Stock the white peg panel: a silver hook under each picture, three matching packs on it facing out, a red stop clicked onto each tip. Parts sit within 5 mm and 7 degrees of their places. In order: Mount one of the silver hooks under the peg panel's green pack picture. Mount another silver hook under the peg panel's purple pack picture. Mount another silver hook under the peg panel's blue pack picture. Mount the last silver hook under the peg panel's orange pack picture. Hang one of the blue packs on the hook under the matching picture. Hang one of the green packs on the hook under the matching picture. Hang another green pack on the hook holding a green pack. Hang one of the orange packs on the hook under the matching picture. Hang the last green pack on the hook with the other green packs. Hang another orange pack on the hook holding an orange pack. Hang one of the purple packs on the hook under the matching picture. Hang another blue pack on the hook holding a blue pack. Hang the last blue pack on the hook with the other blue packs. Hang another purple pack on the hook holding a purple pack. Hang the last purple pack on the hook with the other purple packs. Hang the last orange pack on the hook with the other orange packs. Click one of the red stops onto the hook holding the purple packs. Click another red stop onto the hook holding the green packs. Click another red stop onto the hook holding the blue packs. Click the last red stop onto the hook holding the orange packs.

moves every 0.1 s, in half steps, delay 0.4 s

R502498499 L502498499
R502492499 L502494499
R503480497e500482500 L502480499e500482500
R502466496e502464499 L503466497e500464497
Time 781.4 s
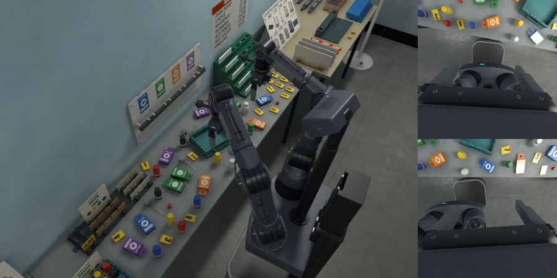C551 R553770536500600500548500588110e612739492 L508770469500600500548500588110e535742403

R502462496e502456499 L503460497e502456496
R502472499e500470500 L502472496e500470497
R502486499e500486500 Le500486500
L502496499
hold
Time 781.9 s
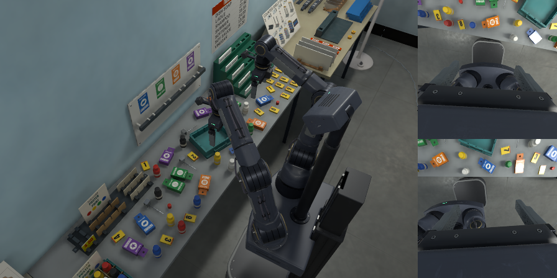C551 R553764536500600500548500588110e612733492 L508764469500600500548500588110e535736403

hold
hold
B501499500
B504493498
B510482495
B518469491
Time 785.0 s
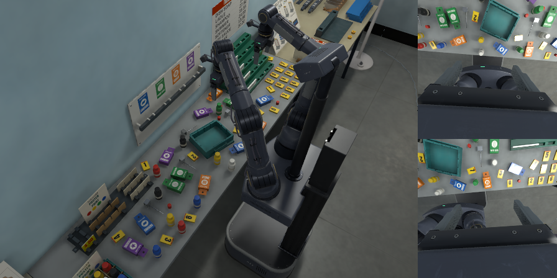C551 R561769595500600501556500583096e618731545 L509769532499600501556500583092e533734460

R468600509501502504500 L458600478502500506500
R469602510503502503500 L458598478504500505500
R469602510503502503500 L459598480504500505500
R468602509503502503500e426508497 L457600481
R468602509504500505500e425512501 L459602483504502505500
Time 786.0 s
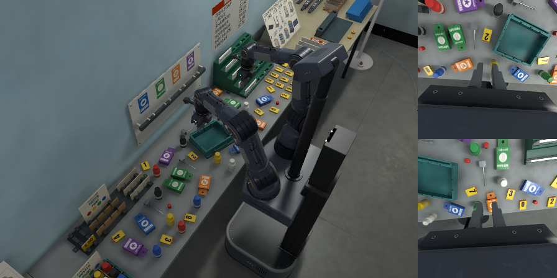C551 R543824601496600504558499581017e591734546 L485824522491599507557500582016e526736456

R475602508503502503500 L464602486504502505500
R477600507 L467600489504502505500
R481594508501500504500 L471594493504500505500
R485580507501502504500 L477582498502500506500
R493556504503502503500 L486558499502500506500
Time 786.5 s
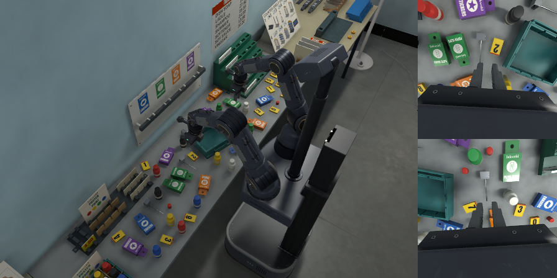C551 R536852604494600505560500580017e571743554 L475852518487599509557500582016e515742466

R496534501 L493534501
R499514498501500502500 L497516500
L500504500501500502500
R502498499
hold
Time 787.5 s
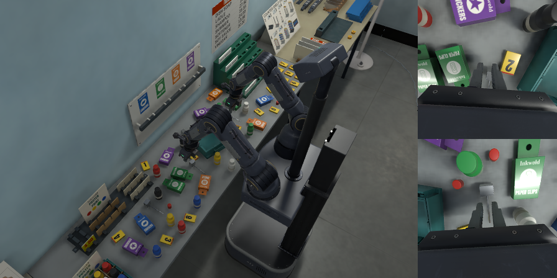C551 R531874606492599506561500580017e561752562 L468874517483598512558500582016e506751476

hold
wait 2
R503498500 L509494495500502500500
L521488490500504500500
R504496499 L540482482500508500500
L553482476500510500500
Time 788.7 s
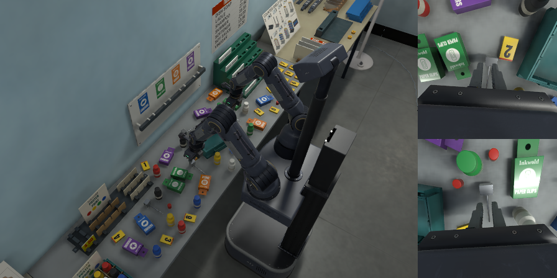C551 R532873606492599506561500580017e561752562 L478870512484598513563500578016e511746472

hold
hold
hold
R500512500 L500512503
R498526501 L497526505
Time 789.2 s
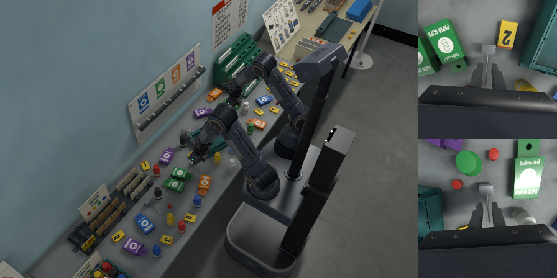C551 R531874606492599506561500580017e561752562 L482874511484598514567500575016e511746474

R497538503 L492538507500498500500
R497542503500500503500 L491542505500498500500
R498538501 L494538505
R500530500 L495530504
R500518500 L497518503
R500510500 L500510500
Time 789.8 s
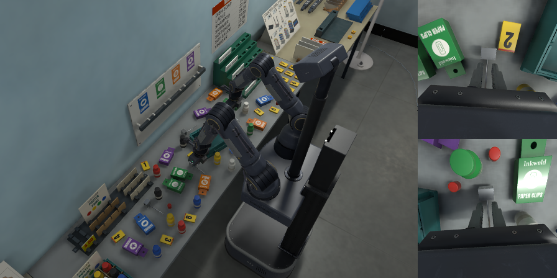C551 R531881606492599506560500580017e558757566 L480881512484598514566500575016e508751480

R500504500
L501502502
hold
R502502499500500500483 L501502502500500500483
hold
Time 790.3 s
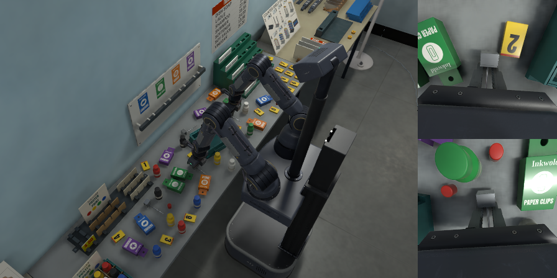C551 R530886607491599506560501580017e556760569 L479885513484598514566500575016e505754484

hold
hold
hold
hold
R499498496 L502500499
R500488497 L503488497
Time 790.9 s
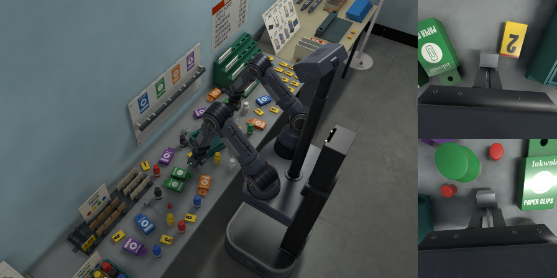C551 R531886607491599507560500580012e556760569 L479885513485598513566500575004e505754484

R503472497 L505468496
R503444497 L507436499500498500500
R499418496500500500500e523458456 L507408505
R492402497e525456447 L499394517500498500500
R483398499499498498500 L491394529499496498500
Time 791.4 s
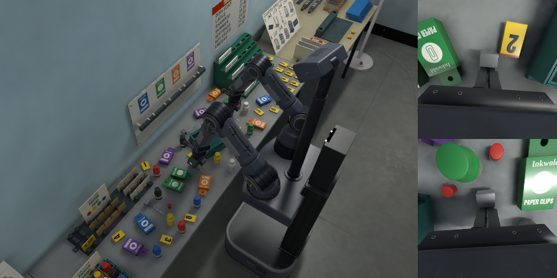C551 R530885607491599506560500580004e556759568 L479885513485598513566500575004e506754484

R474402504 L484398540
R467400505499498498500 L481398548499496498500
R463402506 L477402554500496500500
R460404508499498498500 L474408556500496500500
R455408509 L471412559500496500500
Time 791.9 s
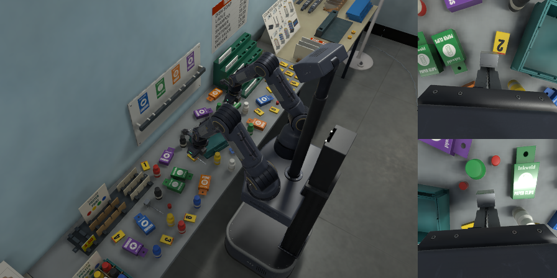C551 R529865606491599506560501580004e563749558 L479863516485598513564500577004e515743469

R451410510500496500500e492502491 L468414561499496498500
R449414512 L467418565499496498500
R444414514499498498500 L463420571
R438418516499498498500 L457426573500496500500
R433426518 L453434574500496500500
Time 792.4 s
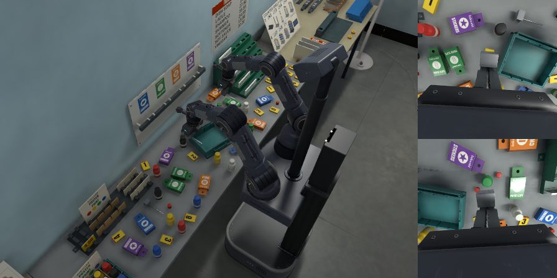C551 R518840609492600505559501581004e568744553 L473838530485598512561500579004e519740467

R427438523500498500500 L450444577500496500500
R423452527 L447456580500496500500
R427480528500498500500 L445480574500496500500
R438506526500498500500 L449504560501496502500
R459518520500498500500 L462514538501496502500
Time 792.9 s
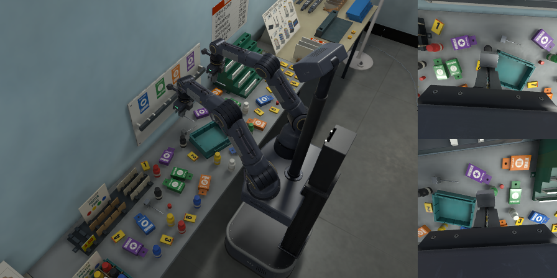C551 R501817613493600504557501582004e559752557 L461817550486599510559500581004e514748484

R479516510 L477516520
R496506501 L491508505
hold
R502498499
hold
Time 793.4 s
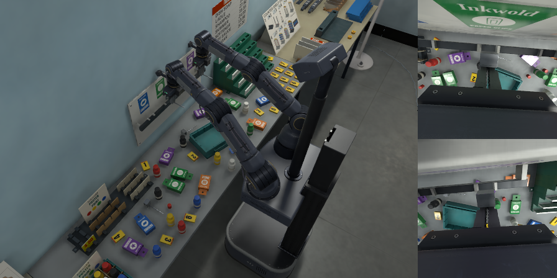C551 R486815620495600503556500583004e550766568 L450815566487599509556500583004e507763499

R502500499
hold
hold
R503498497
L503498497
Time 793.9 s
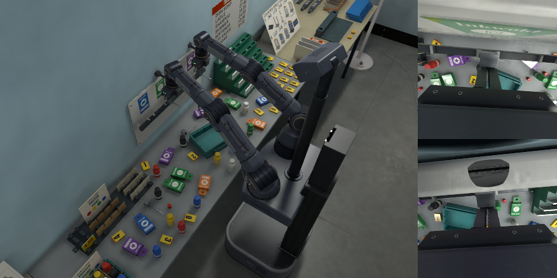C551 R485816620494600503556500583004e549768569 L448817567486599509556500583004e506765500

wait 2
R503498497 L503498497
hold
R503504497 L503502497
R503516497 L503512497
R503522497 L502518496
R502518499500498500500 L500514497
R500512500 L499510498
R497506503 L497506503
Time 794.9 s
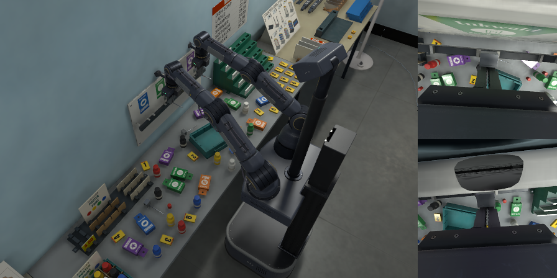C551 R485817620494600504556500583004e549767568 L448817566486599509556500583004e506764500

R497506503 L496506501
R500508500 L500508500
R502514499 L500514497
R503520497 L503522497
R505522496 L503524497
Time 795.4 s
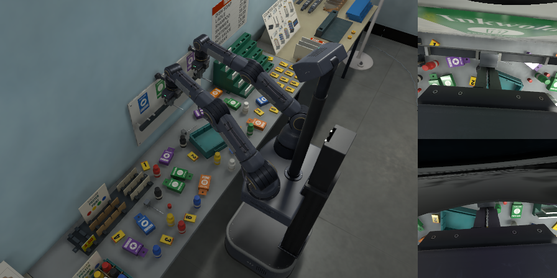C551 R484821621494600503555500584004e548769569 L448821567486599509556500583004e505765500

R503520497 L503520497
R503512497 L502512496
R503506497
L503500497
hold
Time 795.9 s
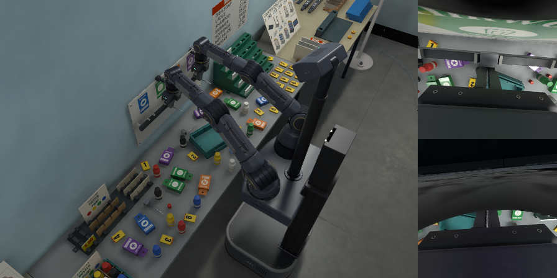C551 R484826621494600503555500584004e548768567 L448826567486599509556500583004e505765500

hold
R503502497500500497513 L503500497500500500513
hold
hold
hold
L502498499
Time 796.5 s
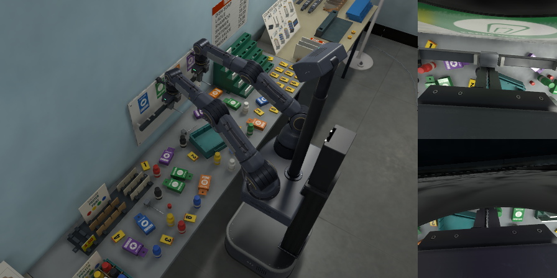C551 R484827621494600504555500584004e548768567 L448827567486599509556500583004e505765500

hold
R503498497 L503496497
R506492495 L509488492
R511484491 L517476483
R520472483498496501500e508480482 L523462456
R525464474500492503500 L524460430
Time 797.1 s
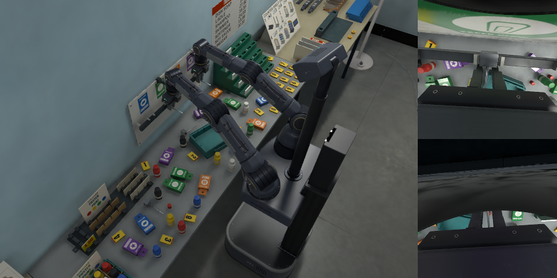C551 R484828621495600504555500584017e548769567 L448827567486599509556500583017e505765499

R522466458500484503500 L514472406
R513478444500474503500 L504492394500500497500
R502502441500470503500 L493508390
R490522440500468503500 L489516391
R484534445500470503500 L487522395499500498500
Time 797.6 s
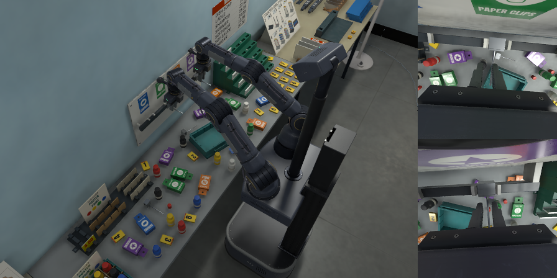C551 R488822617494600503552501586017e552761561 L452820556486599509556500583017e510752487

R483538449500468503500 L484526395
R479542454501468504500 L482530397499498498500
R479546457500468506500 L481532398499498498500
R478548459498470504500 L479536399
R477548461498468504500 L479538399497500500500
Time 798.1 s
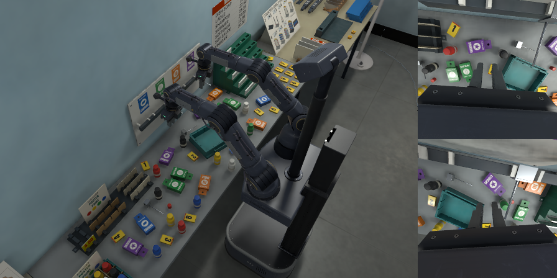C551 R486826602491600501526502596017e554756554 L449824528487599509556499583017e511745468

R477550464501468504500 L479542402
R479552466501468504500 L478544400499500498500
R479552466498470504500 L476546405499500498500
R478554469498470504500e477528501 L475548406499500498500
R480554470500468506500e476528500 L477552409
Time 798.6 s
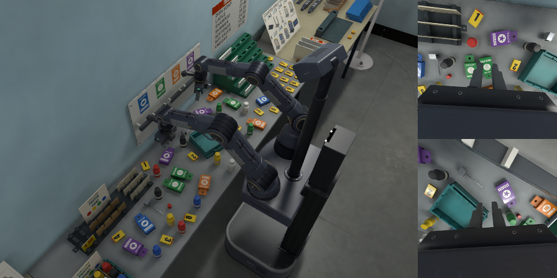C551 R480838591487599497498503600017e551758553 L443833502488599508555500583017e510744456

R480554470501468504500 L477552409499498498500
R481556472500468503500 L477556412
R482556476498470504500 L475560419
R483558480498470504500 L476566420497500500500
R486554480500468506500 L477568427
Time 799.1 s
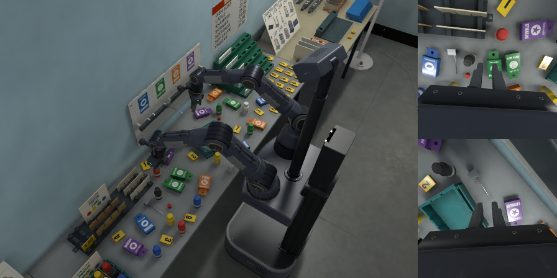C551 R474851584485599493472502596017e547763553 L437845480490599508555499583017e506747450

R489548484500468506500 L481568440
R492542488500470506500 L484566456500500500500
R495528494500478503500 L492550478499500498500
R500516497500484503500 L498532491
R503506497 L502512499
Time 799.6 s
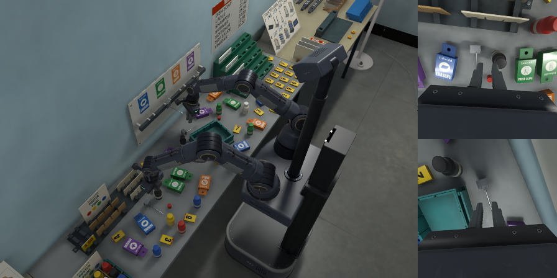C551 R469868577485598488443501582017e541773557 L429864456491599506555500584017e495757443

R503500500500498500500 L502502499
hold
hold
hold
hold
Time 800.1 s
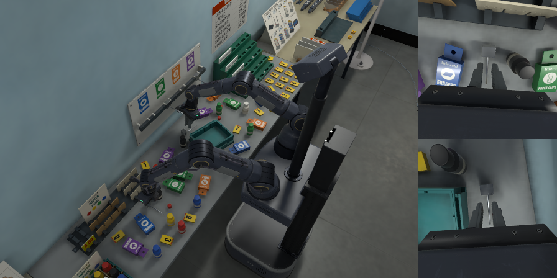C551 R467874575485598486431500573017e540776558 L427874452492599506555500584017e490762443

R504498502 L503496503
R505498503
hold
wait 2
R499512498 L501510502500498500500
R497526497500498500500 L501524502
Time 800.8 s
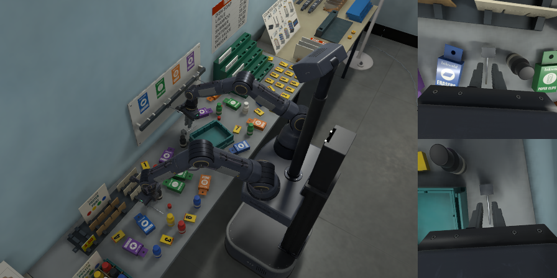C551 R468873576485598486431500573017e540776559 L427874452492599506554500584017e490762443

R496540495 L500538503500496500500
R495540494 L500540503
R495538494 L500536503500498503500
R496530495 L501530502
R499518498 L501518502500498500500
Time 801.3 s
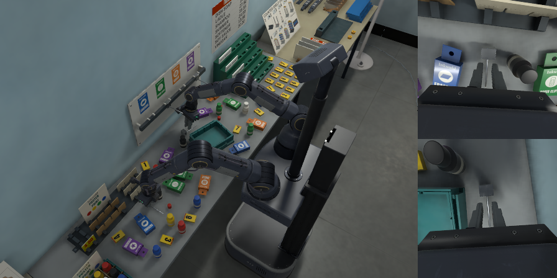C551 R467878575486598486431500572017e538780559 L427878452492600506553500585017e488765444

R502510499 L501510502
R502504499 L501504502
L503500500
hold
R503500500500498500483 L503500500500500500483
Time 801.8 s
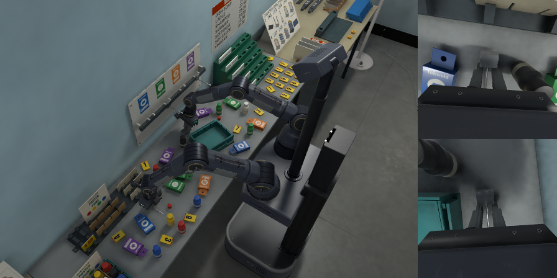C551 R465886574485598486431500572017e536785559 L426886453491599505552500586017e485769444

hold
R503500500498500501500
hold
hold
R503500500500500500500
R503498500 L504496502
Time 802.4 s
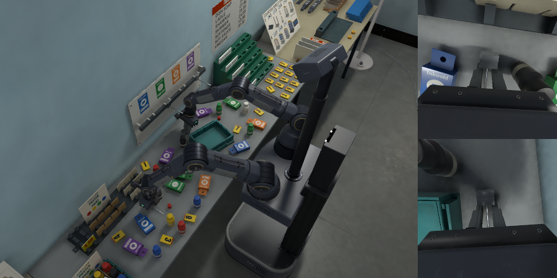C551 R465886574485598486430500572005e536785559 L426886452491599505552500586004e485769444

R504490502 L506484500
R505476503 L507464502
R508454506500508500500e509472489 L509432511
R512436508500516500500e515458484 L512408524
R513426510500526500500 L515398539500502500500
R513422512500532500500 L517400554
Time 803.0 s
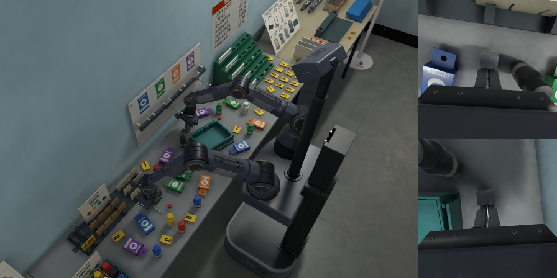C551 R466885574485598485431500572004e536784559 L427884452491599505552500586004e485769444

R513422512500536497500 L516404565499502498500
R513422512500538497500 L516408574
R512422511499538498500 L514412578
R513424512500536500500 L515416579
R513424512502536499500 L515420585499502498500
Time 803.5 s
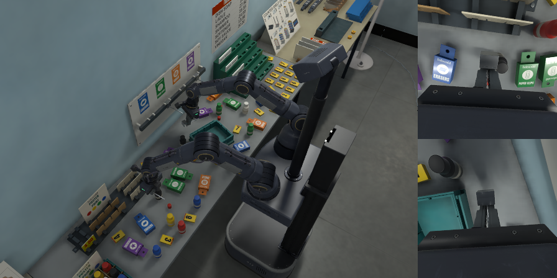C551 R468868577483598489446500584004e541773556 L430861462491599505552500585004e496756446

R510422512502536499500e518474474 L513422589
R510422512499536498500e515478477 L513428589
R510422512499536498500 L511430590
R510422515499538498500 L511432596502502499500
R509422516502538499500 L509434600
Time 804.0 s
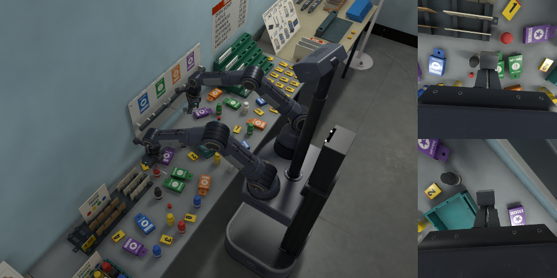C551 R471847580481598495478500598004e547762551 L433839483492600504553500585004e504748453

R507424518502536499500 L506440600499502498500
R504422517500536500500 L505444604
R498426525499538498500 L500454608
R493436532500538497500 L495464607500502500500
R480468535500538497500 L485486597
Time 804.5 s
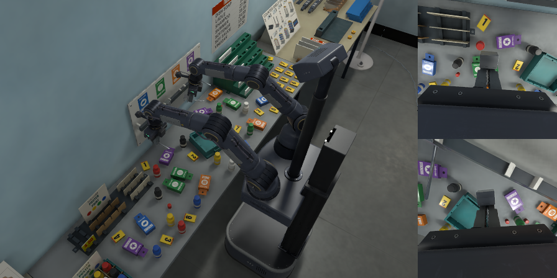C551 R473826584482598502515500599004e552756546 L436820510494600504554500584004e505748465

R473500533500536500500 L480506581
R477518522500528500500 L479516549
R488514510500520500500 L485516526500500500500
R497506503501510502500 L494508505
R503500500501504502500 L500504500
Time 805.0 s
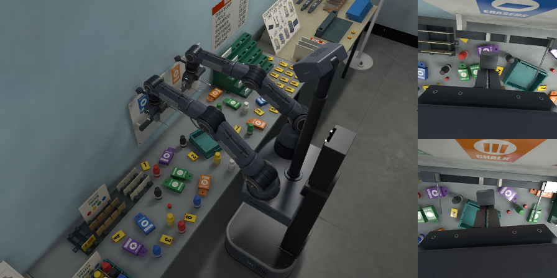C551 R469814592485599508547500588004e547762550 L433814536494600503555500583004e498761485

hold
hold
hold
hold
hold
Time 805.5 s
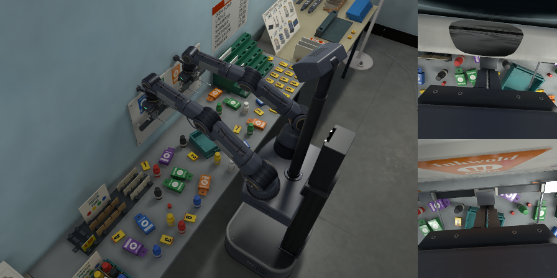C551 R467816593486599510555500583004e545765551 L431816539495600503555500583004e496767489

L503498497
hold
L503498497
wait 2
R503510500 L504508499
R503520500 L507518499500502500500
R500520500 L507520499
R500512500 L503514500
R498508501 L498508501
R497506503 L497506503
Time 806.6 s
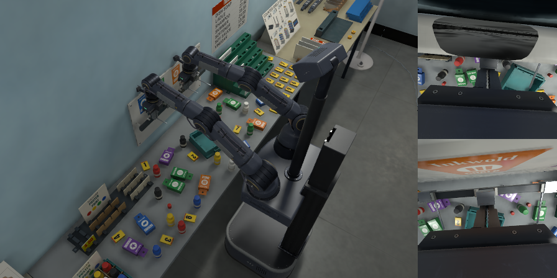C551 R467817593486599509555500583004e545765551 L430817539495600503555500583004e496766489

R497508503 L498506501
R501512502 L501510502
R501518502500500500500 L504518499
R503522500 L506524498
R503522500 L506522498
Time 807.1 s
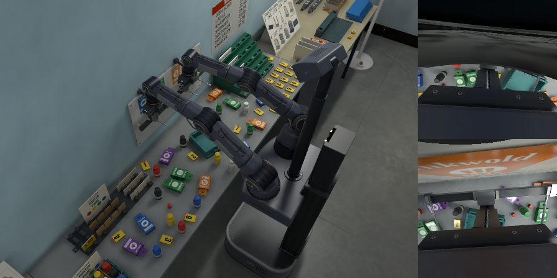C551 R466821594486599509555500583004e544767551 L430821539495600503556500583004e495767489

R503516500 L506518498
R503510500 L506510498
L506506498
hold
hold
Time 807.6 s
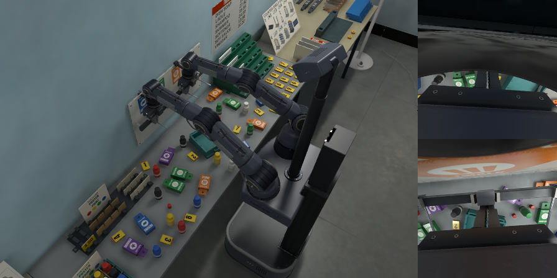C551 R466826594487599509555500583004e543767551 L430826540494600504556500583004e495767489

R503498500 L503498500500500500500
hold
hold
hold
R502498499500500500513 L503498497500500500513
hold
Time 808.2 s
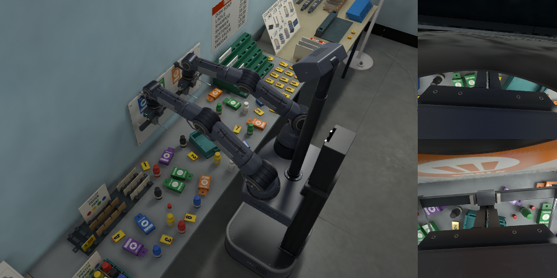C551 R466827594486599509555500583004e543767551 L430827540494600504556500583004e495767489

hold
hold
hold
hold
R504498499
R510492497 L512490495
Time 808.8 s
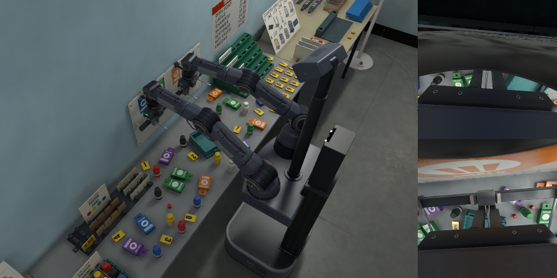C551 R466827594487599509555500583016e543767551 L430827539494600504556500583017e495767488

R516484491 L522478489
R532464485 L548466482500496500500
R550448481 L575460480502490499500
R569442488 L600470485502484499500
R584454499500500500540 L611486492499478498540
R592476516499502498540 L616506498499474498540
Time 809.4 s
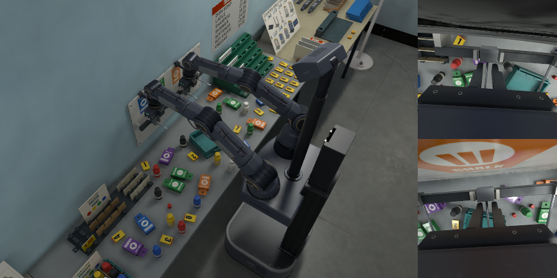C551 R469824592487599509555500583017e546763549 L434824538494600504555500584017e499761485

R593498528497502497540 L615516502500474497540
R589518540497502497540 L615524505500474497540
R585532543497502497540e533478514 L611528507500474497540
R579542546496502495531 L609532507500474497535
R572548547498502494500 L607536508500476497500
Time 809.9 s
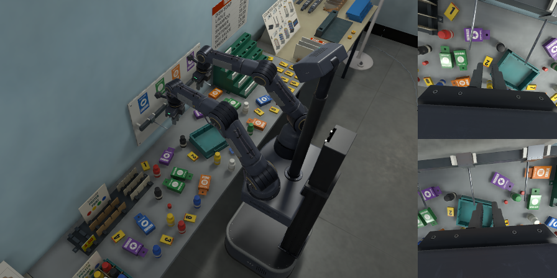C551 R489815594487599509556500583019e562747545 L462822535495600503538499593017e515744476

R567554551499502496500 L608542510500474497500
R564558550497502497500 L607544511500474497500
R560560549497502497500 L604546511500474497500
R557564548498502494500 L604550511500474497500
R553568547498502494500 L598554510500474497500
